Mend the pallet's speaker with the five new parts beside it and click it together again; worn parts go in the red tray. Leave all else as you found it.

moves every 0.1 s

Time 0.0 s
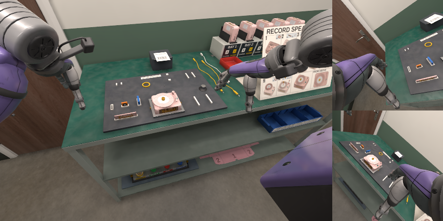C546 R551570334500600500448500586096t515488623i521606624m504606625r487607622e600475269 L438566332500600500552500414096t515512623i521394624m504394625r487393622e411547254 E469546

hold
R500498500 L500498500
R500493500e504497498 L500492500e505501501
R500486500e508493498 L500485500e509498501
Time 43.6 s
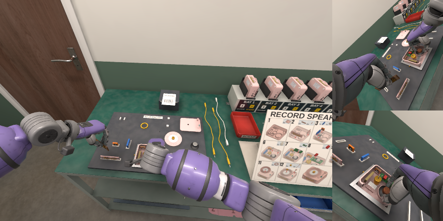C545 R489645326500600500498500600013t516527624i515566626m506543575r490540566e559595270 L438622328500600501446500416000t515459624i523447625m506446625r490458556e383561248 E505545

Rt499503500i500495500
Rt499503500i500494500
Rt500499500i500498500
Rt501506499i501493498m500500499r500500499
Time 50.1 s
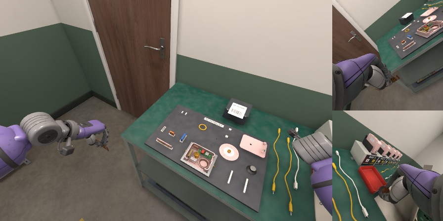C545 R635623300526597494597474497008t515530624i515561625m507545563r490543556e605587230 L438622328500600501446500416000t515460624i523447625m506446625r490457556e383561248 E505545

R568505510503520496500e502492536
R560519506502516497500e499494534
R549534503501511498500t502518494i503485495r500501499
R530546500
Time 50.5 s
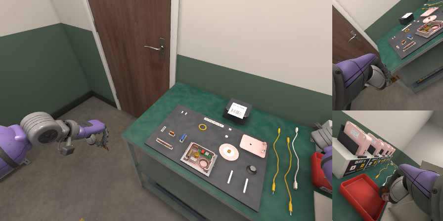C545 R663630303527596490591471470008t515530624i515561625m507545563r490543556e604584243 L438622328500600501446500416000t515460624i523447625m506446625r490457556e383561248 E505545

R515547499501501499500
R505541499
R500529500
R499516501
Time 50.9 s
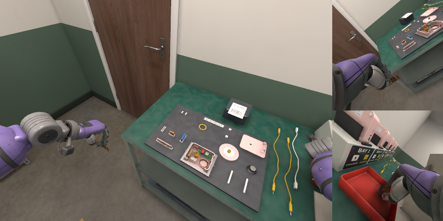C545 R668644303528596490590471469008t515531624i516562626m507545563r490544555e600586249 L438622328500600501446500416000t515460624i523447625m506446625r490457556e383561248 E505545

hold
R499501500
hold
Rt501512497i501488496
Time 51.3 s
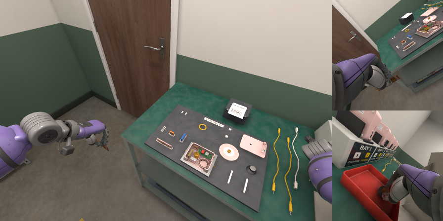C545 R667647303528596491591471469008t515531624i516562626m507545563r490544555e599586250 L438622328500600501446500416000t515460624i523447625m506446625r490457556e383561248 E505545

Rt500503499i500496499
Rt500499500i500501500
Rt500499500i500501500
Rt500499500i500502500
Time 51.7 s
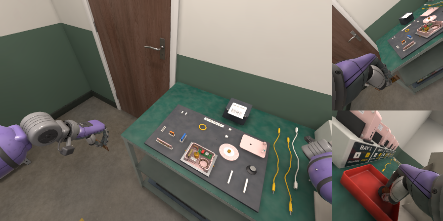C545 R667647303528596491591471469011t515529624i516564626m507545563r490544555e599586250 L438622328500600501446500416000t515460624i523447625m506446625r490457556e383561248 E505545

Rt500498500i500502500
Rt500496500i500505500m500499502r500499502
Rm500499506r500498506
Rt500498500r500497506
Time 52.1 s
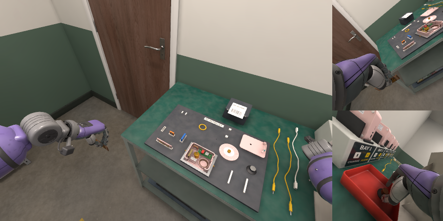C545 R667647303528596491591471469016t515525624i516568626m507544565r490542558e599586250 L438622328500600501446500416000t515460624i523447625m506446625r490457556e383561248 E505545

Ri499501499m500500506r500498506
Rm500500506r500499505
Ri499500500
hold
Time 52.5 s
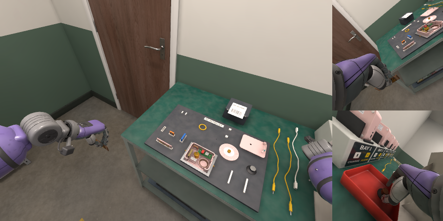C545 R667647303528596491591471469017t515525624i515569626m507544573r490540565e599586250 L438622328500600501446500416000t515460624i523447625m506446625r490457556e383561248 E505545

Rr500500501
R500496500 L497500501
R500481500 L488499506501500499500
R498464500 L476498512
R489448503 L464496517502499499500
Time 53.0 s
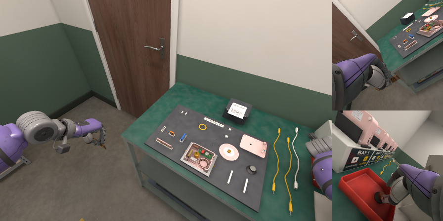C545 R667640303528596491591470469017t515525624i515569626m507544574r490540566e601586247 L434622330501600501446501416000t515460624i523447625m506446625r490457556e382559248 E505545

R475446504500497500500e512494482 L457496520503499498500
R456458505499487501500e510499472 L452496523503499498500
R440478505497476503500e506503464 L451496524503499498500
R431493505497470504500e502505464 L453496523503499498500
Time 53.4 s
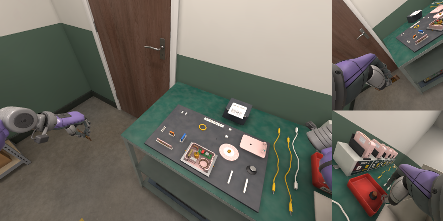C545 R651623305528596494595471486017t515525624i515569626m507544574r490540566e605585236 L415620339503600505447506415000t515460624i523447625m506446625r490457556e381555248 E505545

R430495506498469504500e501502470 L455495522504499499500
R428498505497468504500e501500475 L460496520503499499500
R428498506497468504500e501499481 L466497516502499499500
R428498506498468504500e501499487 L473497513502500499500
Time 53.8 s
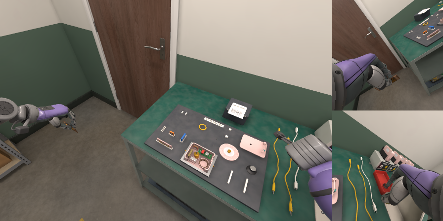C545 R622621308525597503592476529017t515525624i515569626m507544574r490540566e606585225 L399618347506599509449511415000t515460624i523447625m506446625r490457556e383559252 E505545

R430498506498469504500e500500492 L481499509
R428498506497468504500e499501497 L490500506t502486495m499508496
R429497507497468504500e498502503
R429498507498468505500e497504506
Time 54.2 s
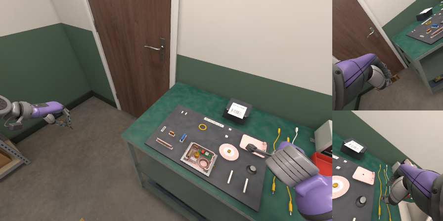C545 R593620310518598509572481567017t515525624i515569626m507544574r490540566e605586224 L394618350506599510448512415000t515460624i523447625m505447625r490457556e385561255 E505545

R429498506498468505500e495506509 L500500499500499500500
R430497507498468504500e493507514
R429497507498468504500 Lm500506497
R436498507498471504500
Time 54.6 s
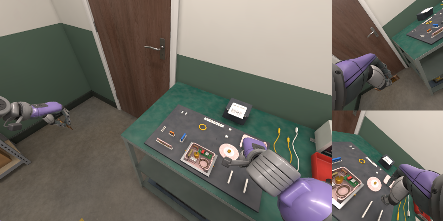C545 R564619312509599511537486592017t515525624i515569626m507544574r490540566e602589229 L393618350506599510449512415000t515460624i523447625m505447625r490457556e384561254 E505545

R444498506498475504500
R456498505499480503500
R468499503499485502500
R483500502499492502500
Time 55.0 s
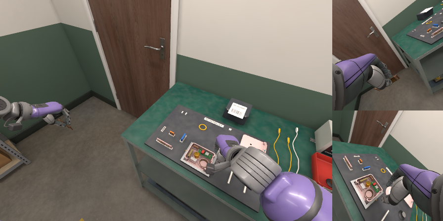C545 R546618314502599511509489599017t515525624i515569626m507544574r490540566e598592236 L394618350506599510449512415000t515460624i523447625m505447625r490457556e385561254 E505545

hold
hold
hold
B500500499
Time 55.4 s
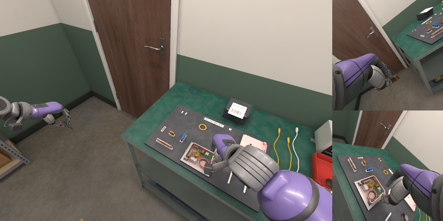C545 R544618314501599510507490599017t515525624i515569626m507544574r490540566e597592236 L394618350506599510449512415000t515460624i523447625m505447625r490457556e384561254 E505545

B499497492
B498493481
L501500500 B497488467
B496483455
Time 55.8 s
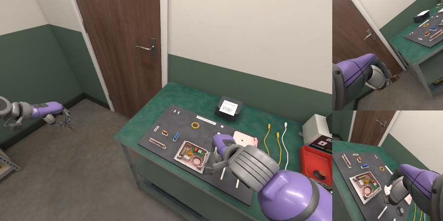C545 R544618314501599510507490599017t515525624i515569626m507544574r490540566e598592236 L394618350506599510449512415000t515460624i523447625m505447625r490457556e385561254 E505545

B494479444
B493476434
B492473426
B491471421
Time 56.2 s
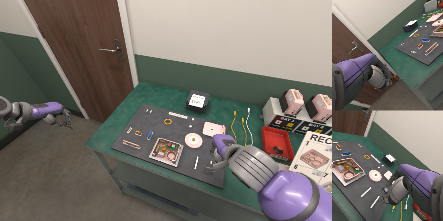C545 R544618314501599510507490599017t515525624i515569626m507544574r490540566e596592239 L394618350506599510449512415000t515460624i523447625m505447625r490457556e383561251 E505545

B491470418
R500500499 B491470417
B491471420
B491473426
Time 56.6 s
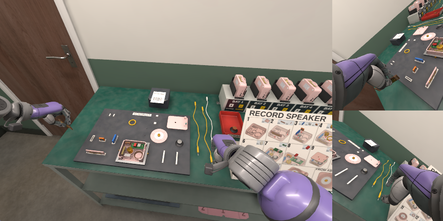C545 R544618314500599510507490599017t515525624i515569626m507544574r490540566e595592239 L393618350506599510449512415000t515460624i523447625m505447625r490457556e382561251 E505545

B492476432
B494479440
B495482450
B497486463
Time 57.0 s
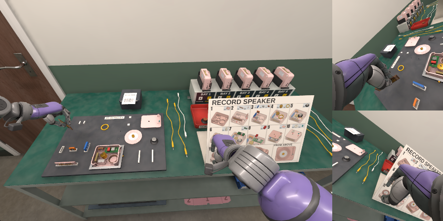C545 R544618314500599510507490599017t515525624i515569626m507544574r490540566e596592238 L393618350506599510449512415000t515460624i523447625m505447625r490457556e383561252 E505545

B498491475
B499496488
Lt501486495 B501497492
B503495484
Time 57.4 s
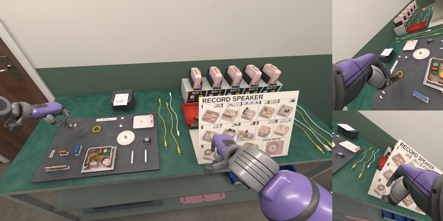C545 R544618314500599510507490599017t515525624i515569626m507544574r490540566e598592236 L393618350506599510449512415000t514460624i523447625m505447625r490457556e385561254 E505545

B506490470
B509486456
B511481444
B512478436
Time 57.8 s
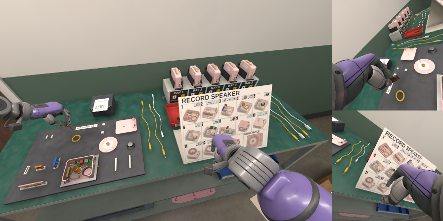C545 R544618314501599510507490599017t515525624i515569626m507544574r490540566e596592238 L394618350506599510449512415000t514460624i523447625m505447625r490457556e383561250 E505545

B513476427
B514474422
B514474420
B514473420
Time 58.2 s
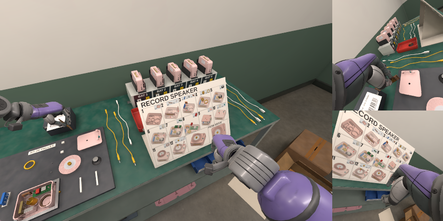C545 R544618314500599510507490599017t515525624i515569626m507544574r490540566e596592238 L394618350506599510449512415000t514460624i523447625m505447625r490457556e382561250 E505545

B514474423
B513476427
B512478434
B511481441
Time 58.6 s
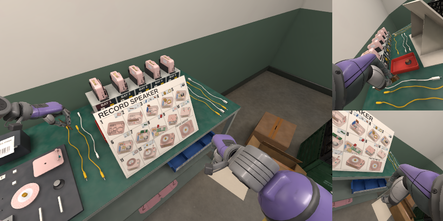C545 R544618314500599510507490599017t515525624i515569626m507544574r490540566e596592237 L393618350506599510449512415000t514460624i523447625m505447625r490457556e383561251 E505545

B509484451
B507489463
B505493477
hold
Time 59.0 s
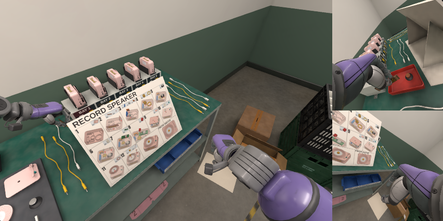C545 R544618314500599510507490599017t515525624i515569626m507544574r490540566e597592236 L393618350506599510449512415000t514460624i523447625m505447625r490457556e384561253 E505545

hold
hold
hold
hold
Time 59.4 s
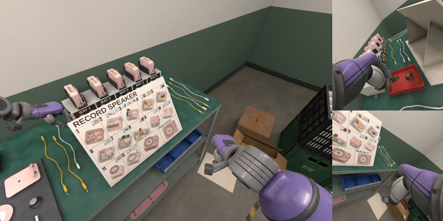C545 R544618314501599510507490599017t515525624i515569626m507544574r490540566e598592236 L394618350506599510449512415000t514460624i523447625m505447625r490457556e385561254 E505545

L501502502
L507511508
L513522515500499500500
L519534523
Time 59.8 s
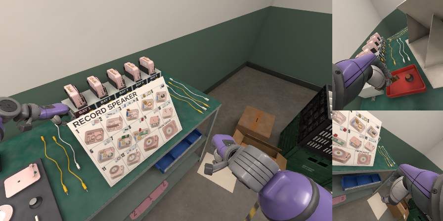C545 R544618314501599510507490599017t515525624i515569626m507544574r490540566e597592236 L397624354506599510450512414000t514460624i523447625m505447625r490457556e387564257 E505545

L521542526
L517545519
L508542510
L503535503
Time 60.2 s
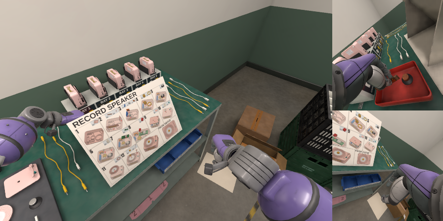C545 R544618314501599510507490599017t515525624i515569626m507544574r490540566e597592236 L402642360507599510450512414000t514460624i523447625m505447625r490457556e399575267 E505545

L501525500
L500514500
hold
hold
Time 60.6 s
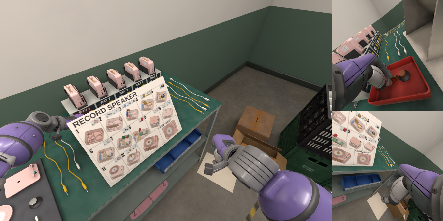C545 R544618314501599510507490599017t515525624i515569626m507544574r490540566e597592236 L402646361506599510450512414000t514460624i523447625m505447625r490457556e403577270 E505545

hold
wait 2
L499500500
hold
L499500500
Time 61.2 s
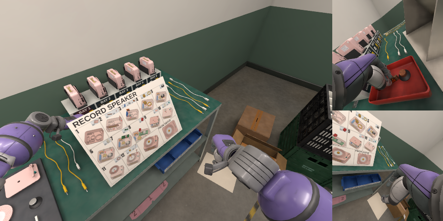C545 R544618314501599510507490599017t515525624i515569626m507544574r490540566e597592236 L402647360506599510450512414000t514460624i523447625m505447625r490457556e403577270 E505545

hold
hold
Lt501489497i499507498m500505498
Lt500496499i500502499m500502499
Lt500501500i500499500m500499500
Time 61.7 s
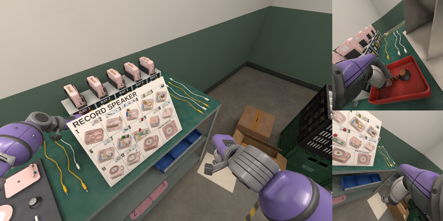C545 R544618314501599510507490599017t515525624i515569626m507544574r490540566e597592236 L402647361506599510450512414000t514461624i524447625m506446625r490457556e403577270 E505545

Li500498500m500499500
Lt500502500i499498500m500498500
Lt500502500i500498500m500498500
Lt500504500i500495500m500495500r500501501
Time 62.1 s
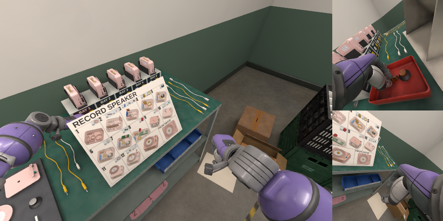C545 R544618314501599510507490599017t515525624i515569626m507544574r490540566e597592236 L402647361506599510450512414005t514463624i523444625m506443625r490457556e403577270 E505545

Lt501504500r500501505
Lr500503506
Li500498500r500502506
L500497500500499500500m501499500r500501505
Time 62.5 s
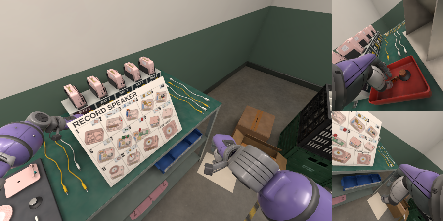C545 R544618314501599510507490599017t515525624i515569626m507544574r490540566e597592236 L402647361506599510450512414012t515467624i523440625m506440626r490460563e403577270 E505545

L500485500
L499471498r500500502
L497458492
L494451485e468474474
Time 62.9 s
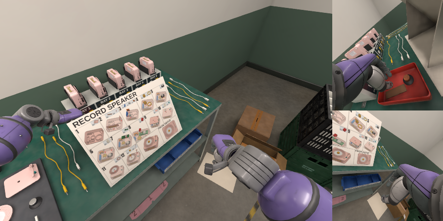C545 R544618314500599510507490599017t515525624i515569626m507544574r490540566e597592236 L401634359506599511451512414013t515467624i523439625m507439626r490460566e396573265 E505545

L492454479e468470472
L490460475
L491471477
L493477483
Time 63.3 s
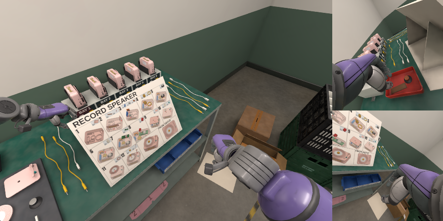C545 R544618314500599510507490599017t515525624i515569626m507544574r490540566e597592236 L398619349506599511450512414013t515467624i523439625m507439626r490460566e385561254 E505545

L496488491
L498495497
hold
hold
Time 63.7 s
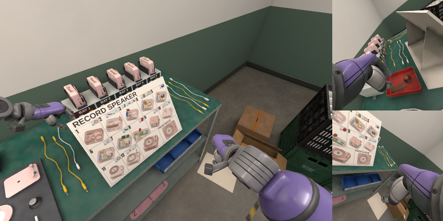C545 R544618314501599510507490599017t515525624i515569626m507544574r490540566e597592236 L397616348506599510450512414013t515467624i523439625m507439626r490460566e383558251 E505545

L500500500 B499501501
B497504509
B492509522
B485516539
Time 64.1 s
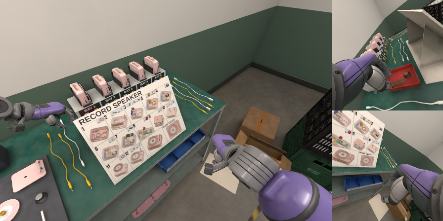C545 R544618314500600510507490599017t515525624i515569626m507544574r490540566e598592235 L397616348506599510450512414013t515467624i523439625m507439626r490460566e383558253 E505545

B479522553
B474527565
B471529572
B470530575
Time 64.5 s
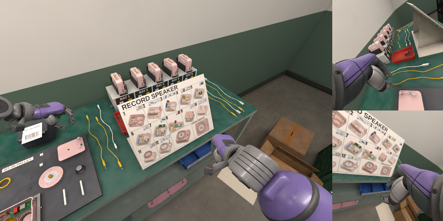C545 R544618314501600510507490599017t515525624i515569626m507544574r490540566e600592235 L397617348506599510450512414013t515467624i523439625m507439626r490460566e385558255 E505545

B471529573
B473527567
B477523558
B482518545
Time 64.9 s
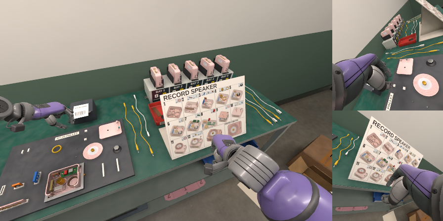C545 R544618314501599510507490599017t515525624i515569626m507544574r490540566e599592236 L397616348506599511450512414013t515467624i523439625m507439626r490460566e385558254 E505545

B489512529
B495505513
B499504508
B500509516
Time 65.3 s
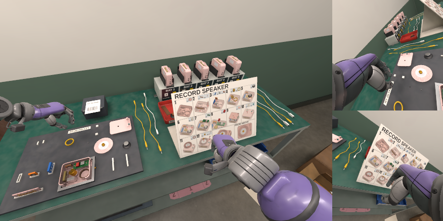C545 R544618314500599510507490599017t515525624i515569626m507544574r490540566e597592235 L397616348506599510450512414013t515467624i523439625m507439626r490460566e383558252 E505545

B499517530
B498524541
B497529551
B496533557
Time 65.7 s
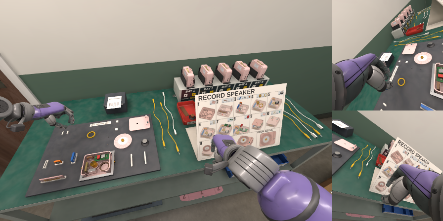C545 R544618314501599510507490599017t515525624i515569626m507544574r490540566e599592234 L397616348506599510450512414013t515467624i523439625m507439626r490460566e385558254 E505545

B496535562
B496536563
B496536564
B496533559
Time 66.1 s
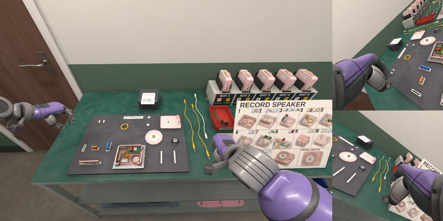C545 R544618314501599510507490599017t515525624i515569626m507544574r490540566e600592234 L397617348506599510450512414013t515467624i523439625m507439626r490460566e385558254 E505545

B496529552
B497524543
B498518532
B499511520
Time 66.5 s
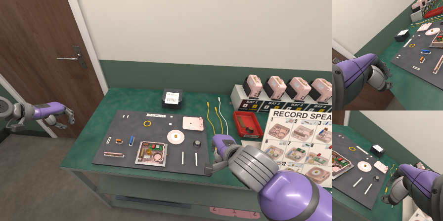C545 R544618314501599510507490599017t515525624i515569626m507544574r490540566e598592236 L397616348506599511450512414013t515467624i523439625m507439626r490460566e384558252 E505545

hold
hold
hold
hold
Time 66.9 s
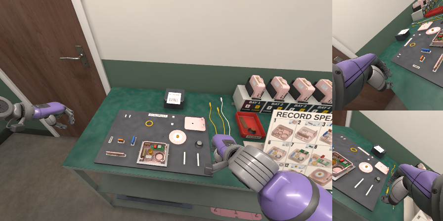C545 R544618314500599510507490599017t515525624i515569626m507544574r490540566e597592236 L397616348506599510450512414013t515467624i523439625m507439626r490460566e382558251 E505545

hold
hold
hold
hold
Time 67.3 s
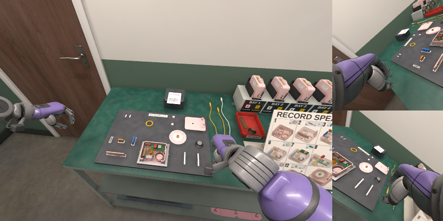C545 R544618314501599510507490599017t515525624i515569626m507544574r490540566e597592236 L397616348506599510450512414013t515467624i523439625m507439626r490460566e383558251 E505545

Rt501501500i500501500m500500501
Rt520510500i500511501m499499509r500500503
Rt543528490i499543494m497517539r499502523
Rt548547474i507560481m496565549r496534551
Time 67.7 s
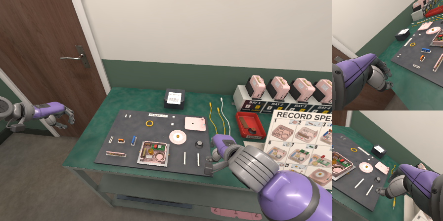C545 R544618314501599510507490599018t549542620i514599624m505551604r489540583e597592236 L397616348506599510450512414013t515467624i523439625m507439626r490460566e383558251 E505545

Rt528557460i509552475m496598522r493587539
Rt495554459i509530479m501588486r494595506
Rt487533473i506513489r497562482
Rt495510490i504504497m502510492
